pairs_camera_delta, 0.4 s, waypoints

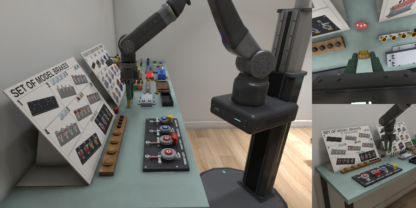R -116 -39 920, 0 92 39, 11 -38 92, 32. Base. Camera 405, 0 -92 -38

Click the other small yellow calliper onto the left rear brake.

position x=+98 y=+27 z=-105 rotation rx=+0.0 ry=-3.6 rz=-1.6 grip=-31 | base forward=+0 left=+0 turn_left=+0.0
